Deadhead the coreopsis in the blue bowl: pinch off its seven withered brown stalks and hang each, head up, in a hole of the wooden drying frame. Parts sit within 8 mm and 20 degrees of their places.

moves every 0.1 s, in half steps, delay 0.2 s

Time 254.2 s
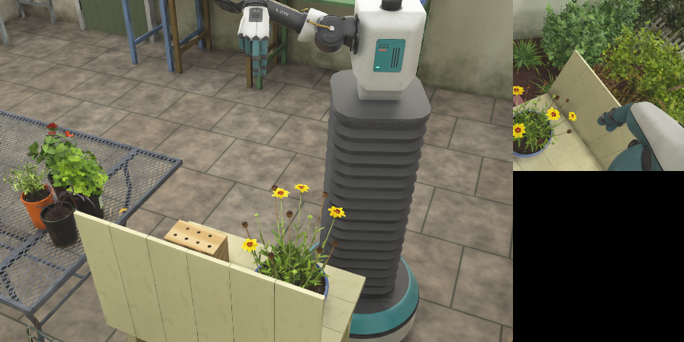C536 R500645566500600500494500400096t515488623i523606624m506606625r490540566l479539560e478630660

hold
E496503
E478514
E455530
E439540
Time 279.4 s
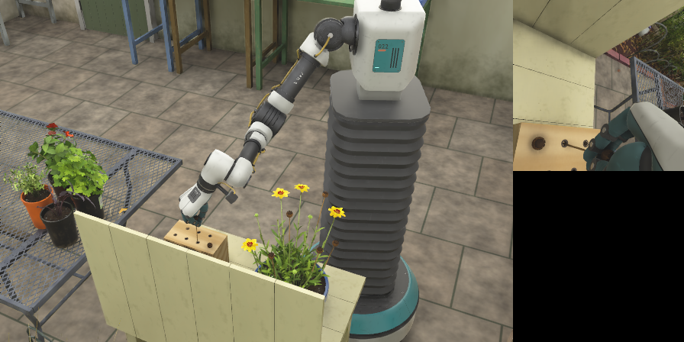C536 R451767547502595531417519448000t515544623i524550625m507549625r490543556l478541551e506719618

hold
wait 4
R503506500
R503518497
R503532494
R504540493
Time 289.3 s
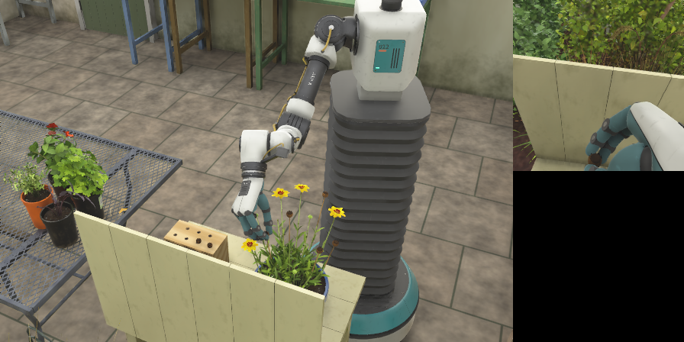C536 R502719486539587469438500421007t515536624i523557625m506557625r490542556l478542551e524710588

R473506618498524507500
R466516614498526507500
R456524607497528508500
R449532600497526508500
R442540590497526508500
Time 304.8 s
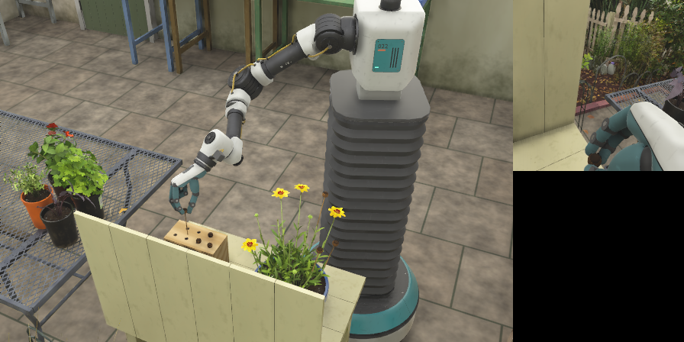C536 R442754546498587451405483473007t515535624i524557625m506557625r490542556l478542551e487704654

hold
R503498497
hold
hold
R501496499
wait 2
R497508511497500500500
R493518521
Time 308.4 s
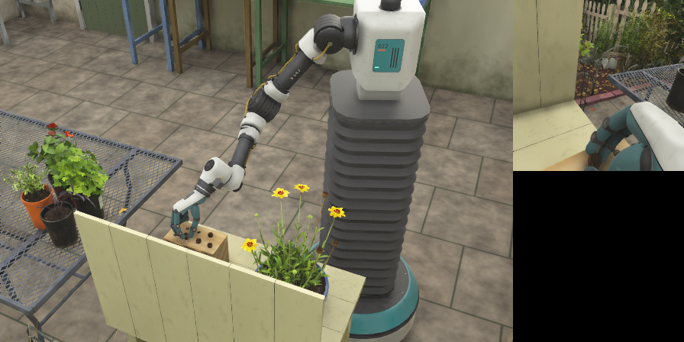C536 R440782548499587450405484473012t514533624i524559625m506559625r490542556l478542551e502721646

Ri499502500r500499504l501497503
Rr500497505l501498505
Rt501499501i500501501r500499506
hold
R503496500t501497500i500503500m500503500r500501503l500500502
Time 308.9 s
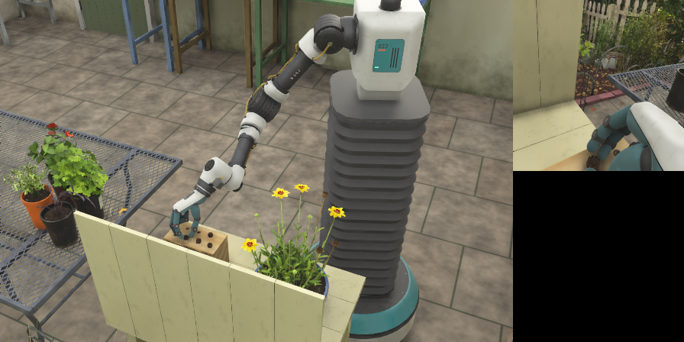C536 R440782548499587450405484474016t514531624i524562625m506563625r490540561l479539555e502721646

R503484500t500496500r500500502
R503468500t500497500r500500502l500500502
R501440499501498501500
R501418499501494501500l500500502
R507398490501492501500
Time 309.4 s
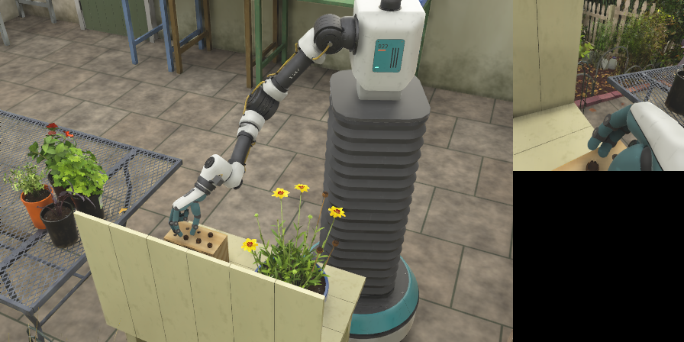C536 R440778548499587450405484474023t515528624i524565625m506566625r490540566l478539558e501720647

R516392482503490500500
R532396466506488500500
R543404452506486500500
R553416440506486500500
R557422430504486501500
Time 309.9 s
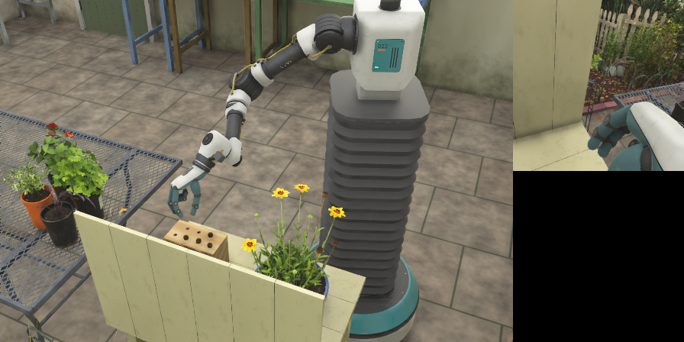C536 R444753544502588452408484465023t515527624i524566625m506566625r490540566l478539560e488705653

R563432427504486501500
R565438426506484500500
R567444426506484500500
R569444425504484501500
R574448427504484501500
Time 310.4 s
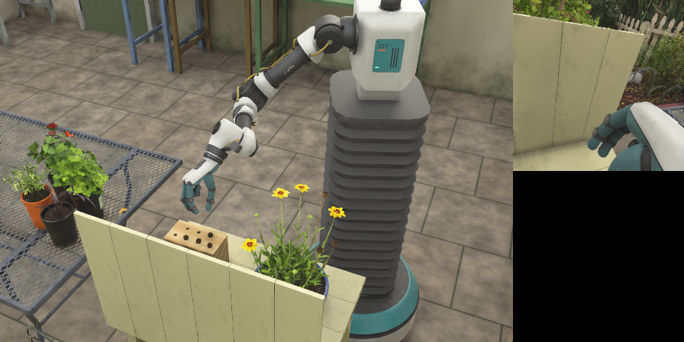C536 R459736526508590457413485453023t515527624i524566625m506566625r490540566l478539560e491710640

R579450429506482500500
R583454433506482500500
R586458439504484501500
R591462442504484501500
R595466446504484501500
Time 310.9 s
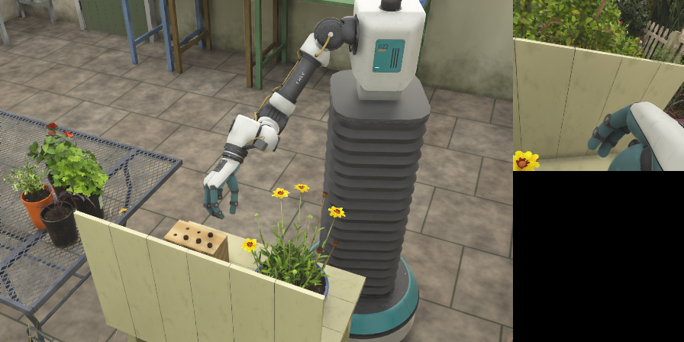C536 R479724508514592463421488440023t515527624i524566625m506566625r490540566l478539560e508719614

R598472452506484500500
R602476456506486500500
R607480460503486500500
R607484463503486500500
R608488465503488500500
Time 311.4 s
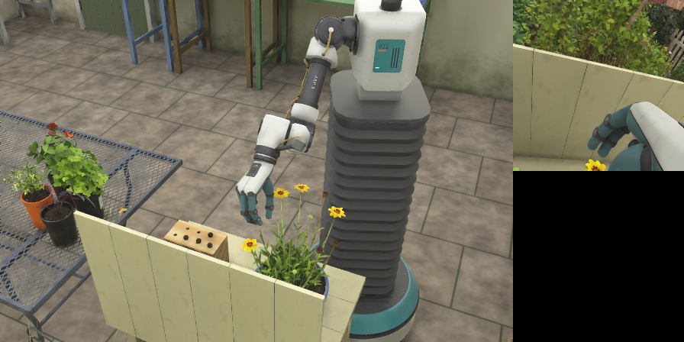C536 R504717495518593469430490429023t515527624i524566625m506566625r490540566l478539560e529718594

R607492463503488500500
R595506466503490500500
R581518469503492500500
R551528481501494501500
R524528490
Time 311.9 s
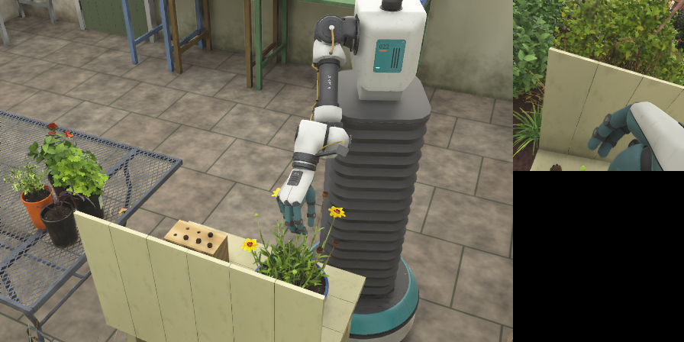C536 R529717485521594474438492422023t515527624i524566625m506566625r490540566l478539560e551715584

R506520500
R501506501
hold
hold
hold
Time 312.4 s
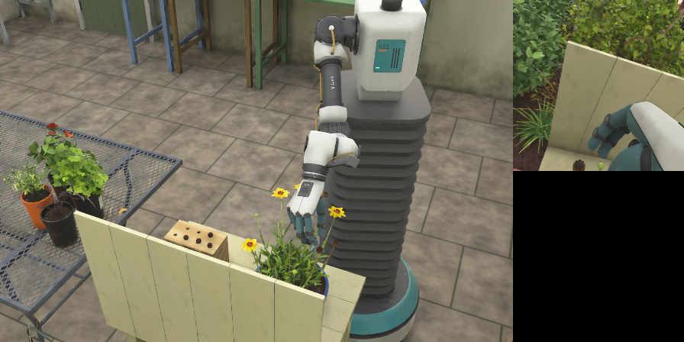C536 R534722483521594475439492421023t515527624i524566625m506566625r490540566l478539560e556715584

hold
hold
R501496504
hold
R501496504
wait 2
R507512499
R509528494499500499500
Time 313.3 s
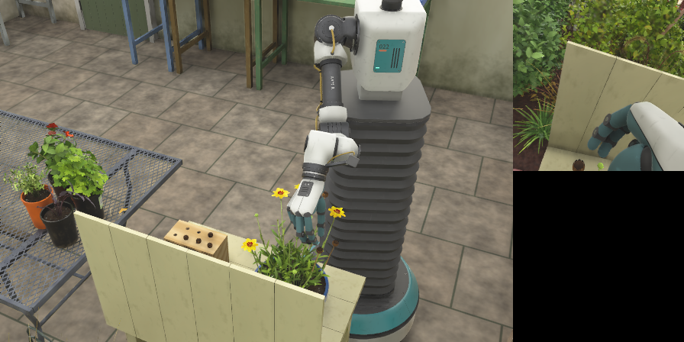C536 R534722483521594474439492421023t515527624i524566625m506566625r490540566l478539560e556716585

R511538492
R511534492
R510522496
R507512499
hold
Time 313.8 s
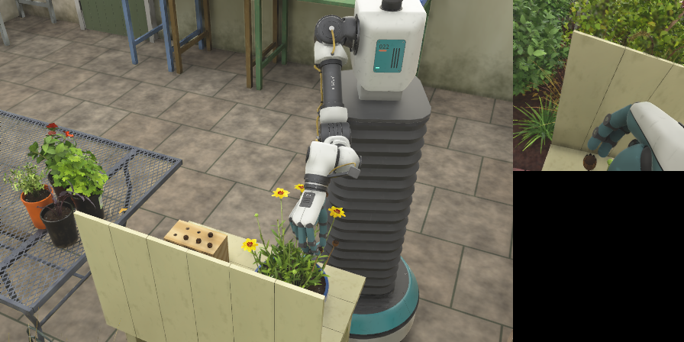C536 R536730481522594474439492421023t515527624i524566625m506566625r490540566l478539560e557717586

hold
hold
Rt500505500i500496500m500495500
hold
Rt500505500i500496500m500495500
Rt500505500i500496500m500495500
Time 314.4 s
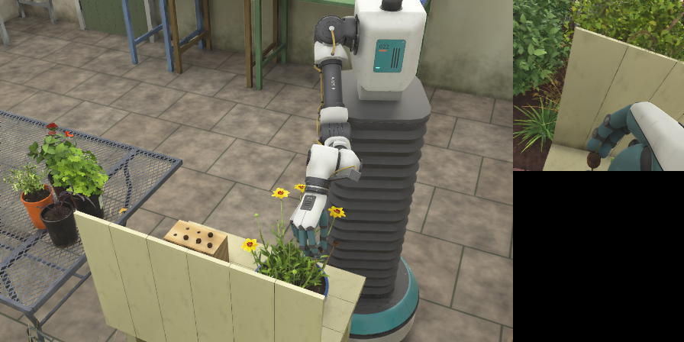C536 R536731481522594474439492421019t515530624i524564625m506563625r490540566l478539560e557717586

Rt500504500i500496500m500495500
R501496501t500504500i500496500m500495500
Rt500503499i499499500m500499499
Rt501510497i499497499m500497498r500500498l501500498
Rt501516494i499494497m500494496r500500497
Rt501517494i499492497m500492496l501500497
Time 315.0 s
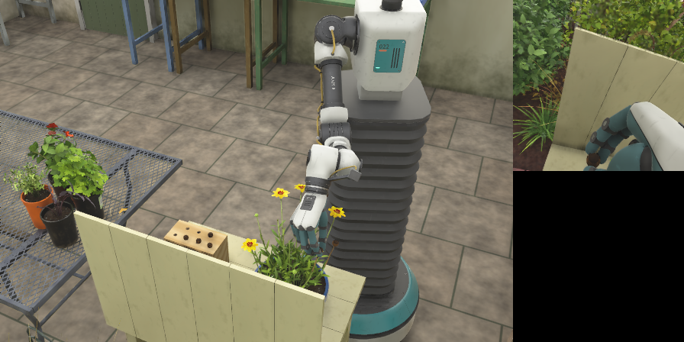C536 R536731481522594474439492421009t515535625i524559626m506558625r490540566l478539560e557717586

Ri498492497m500491496r500500497
R504492501r500500497l501500497
R503490500r500500497
R503488500t501516494r500500497l500500498
R503486500r500500497l500500498
hold
R504494501r500501498l500501498
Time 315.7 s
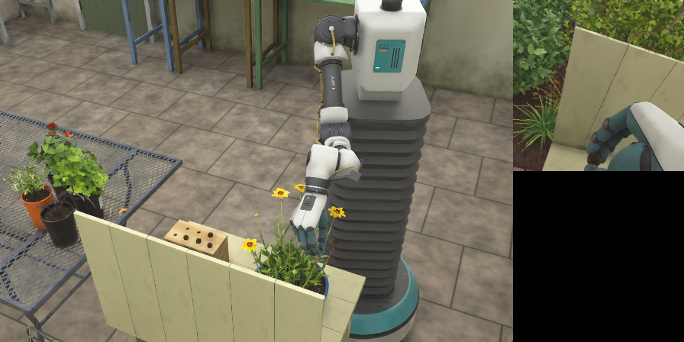C536 R536731481522594474439493421007t515536624i523559625m507557625r490540560l479539555e557717586

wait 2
Rr499501499l500501499
hold
R503494503
R503482500r500502499l500501499
R504464496
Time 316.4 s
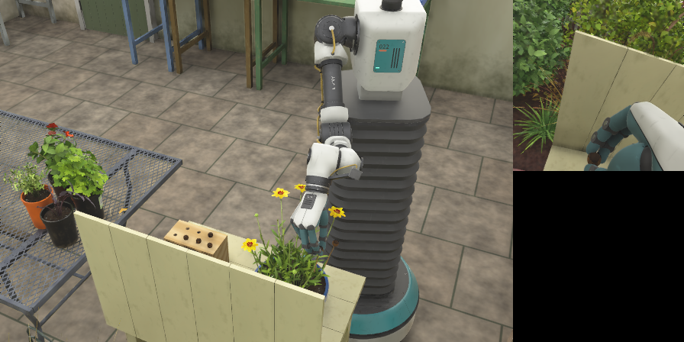C536 R536730481522594474439492421007t515536624i523559625m507557625r490542557l478541552e557716586

R500438497497504500500
R490420504497510500500
R463420528497514500500
R437438553497514500500
R420458570497516500500
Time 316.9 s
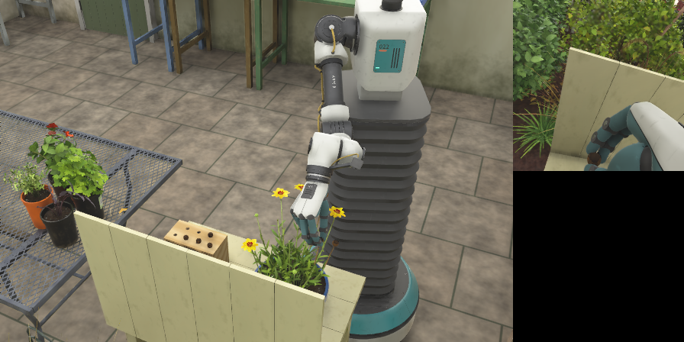C536 R535719480521594472437491423007t515536624i523559625m507557625r490543556l478542551e557713582

R417466575497518500500
R418476577497520500500
R418482577496520501500
R418492577494522500500
R417500578494522500500
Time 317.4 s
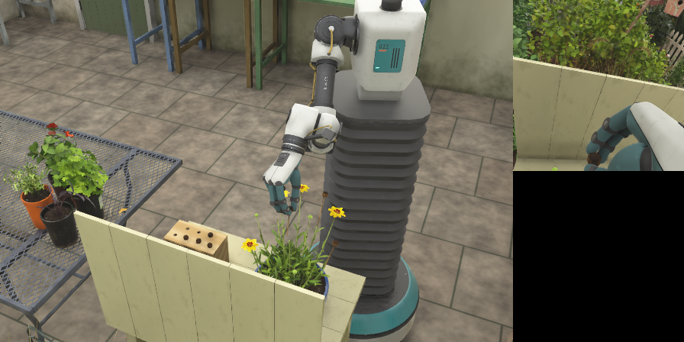C536 R516708496516593466426489434007t515536624i523559625m507557625r490543556l478542551e544718588

R417510578494524500500
R417520578496524501500
R421530574496524501500
R423536573496522499500
R426544570496522499500
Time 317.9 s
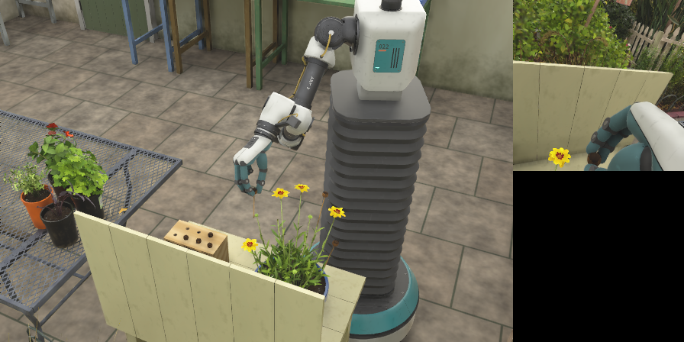C536 R493710515509591459414486451007t515536624i523559625m507557625r490543556l478542551e521723607

R427550568494524500500
R430558566494524500500
R431562564494522500500
R433564563496520501500
R436564560496520501500
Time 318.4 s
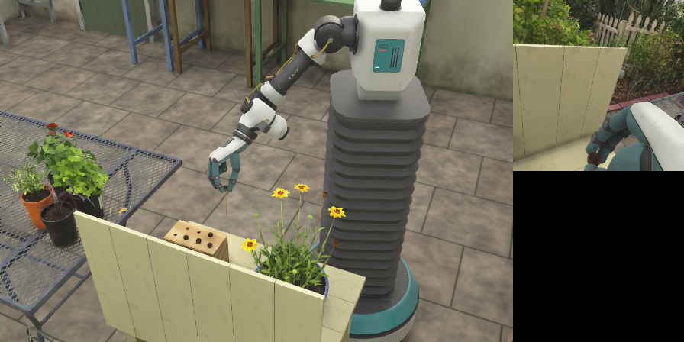C536 R473723532500589454406485470007t515536624i523559625m507557625r490543556l478542551e496715637

R436568557496518499500
R437572556496518499500
R448572547497516500500
R463572536497512500500
R480560520500508500500
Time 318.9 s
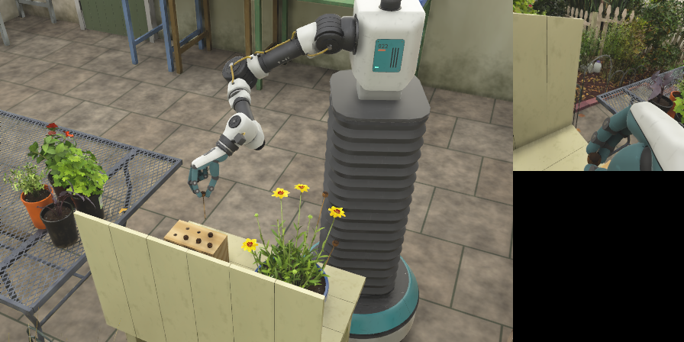C536 R456741548492587451402484486007t515536624i523559625m507557625r490543556l478542551e483696655

R494542506500504500500
R503518497
R504506499
hold
hold
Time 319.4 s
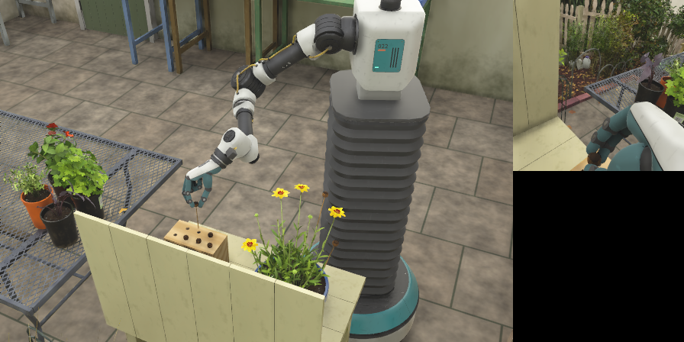C536 R450754553490587451402484493007t515536624i523559625m507557625r490543556l478542551e490706658

hold
hold
hold
R500496497i500493498m499491496
hold
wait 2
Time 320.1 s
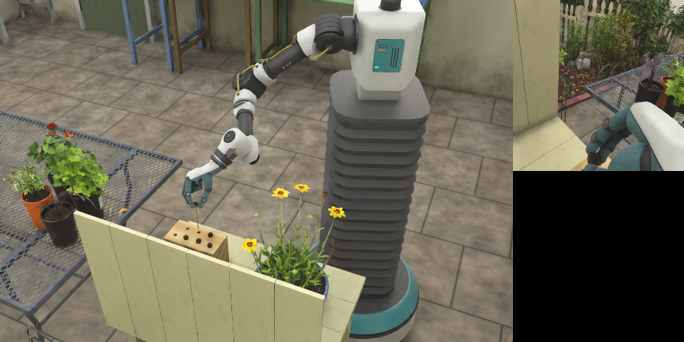C536 R450754553489586451402484493007t515536624i524559625m506557625r490543556l478542551e490707658

R503502506
R504508513499500499500
R504512516497500497500
R505512514
R503514509
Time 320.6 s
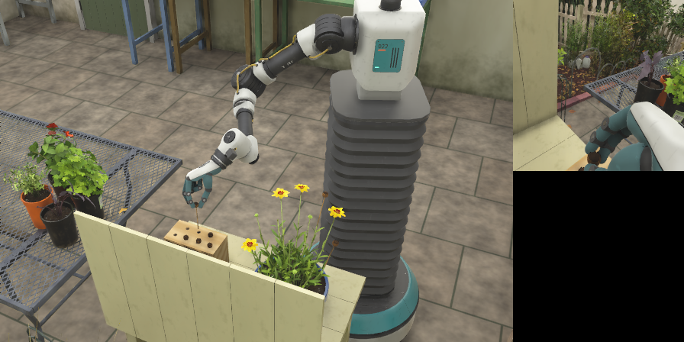C536 R450756554490586450401485493006t515536624i525558625m506557625r490543556l478542551e490706659

R497520503
R496522499
R499520499
R500510497
R501502499
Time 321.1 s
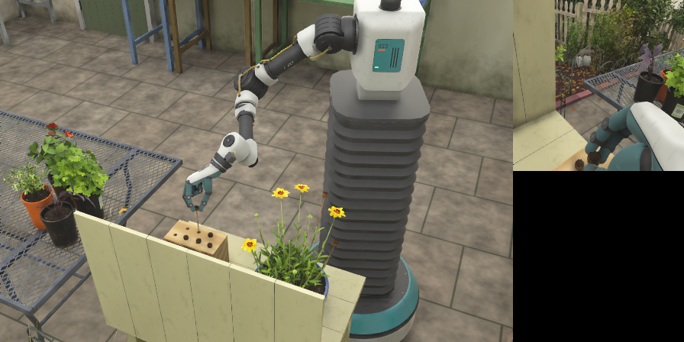C536 R450761556491586450401485493006t515536624i525558625m506557625r490543556l478542551e492708660

hold
hold
R503500500
R503504500
hold
hold
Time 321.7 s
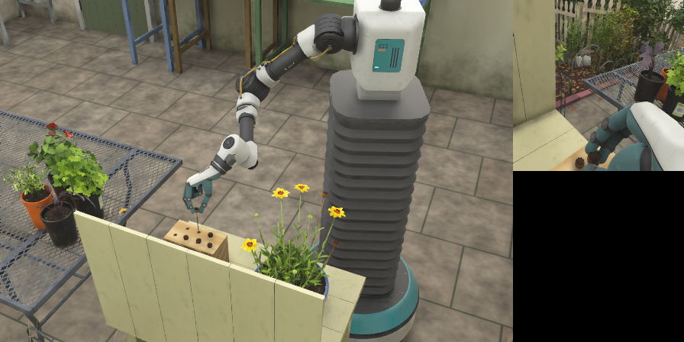C536 R450762556491586450401485493006t515536624i525558625m506557625r490543556l478542551e493710660

hold
R501514499
R503534500
R503558500
R503570500
R503568497
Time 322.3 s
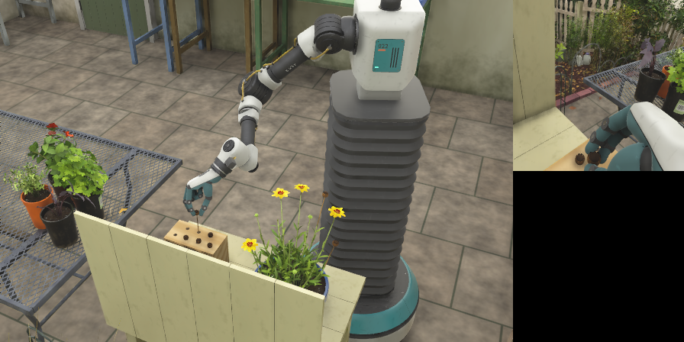C536 R450766556491586450401485493006t515536624i525558625m506557625r490543556l478542551e496714659

R503554497t501511496i499495498m499493497
R503530500t500504499i499498499m500498499
R503512500t500499500i500501500m500501500
Rt500497500i500503500m501504500
Rt500496500i500504500m500504500
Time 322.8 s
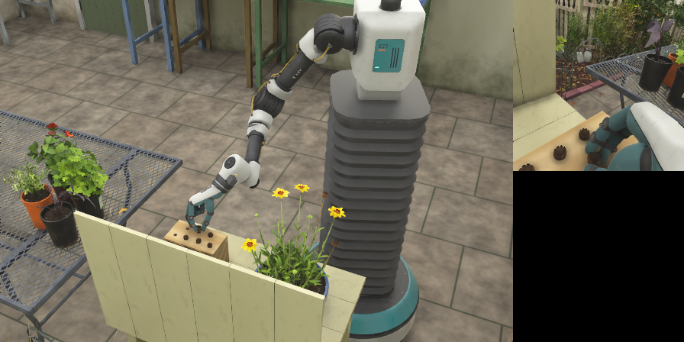C536 R450781556491586450401485493007t515536624i525559625m506557625r490543556l478542551e506723655

hold
Rm500503500r500499502l500499501
Rr500496504l501498505
Rm500501500
Rt500499500i499500500r500499506
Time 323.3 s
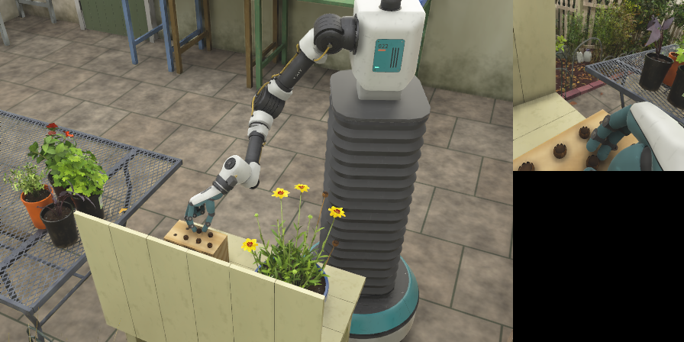C536 R450782556491586450401485493016t515531624i525563625m506562625r490543556l478542551e506723654

Rl500500502
R504490499t500497500i499503500m500503500
R511478494t500497500r500500502l500500502
R523460486499496501500r500500502
R537438475499490501500r500500502l500500502
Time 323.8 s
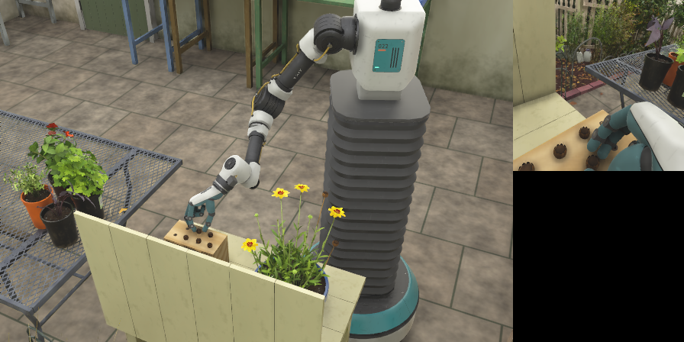C536 R450781556491586450401485493019t515530624i524564625m506564625r490540563l478540556e506723655

R546422467500482503500
R551410458499476504500
R553406451500470506500l501499501
R553406448500468506500
R553406446498466507500
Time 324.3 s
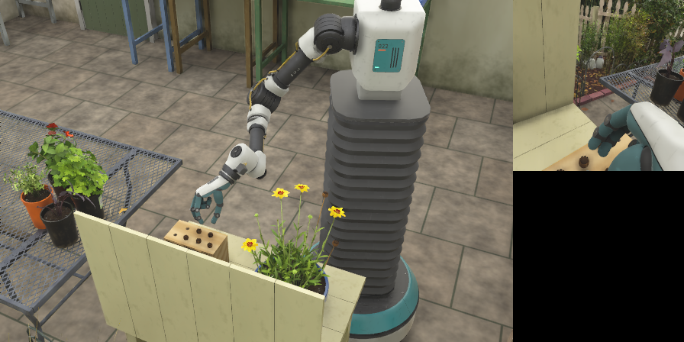C536 R459766549495585448403483482023t515528624i523566625m506566625r490540566l478540559e502719657

R553404446497462506500
R554408450498462507500
R556408454498462507500
R559412460498462507500
R561412465498460507500
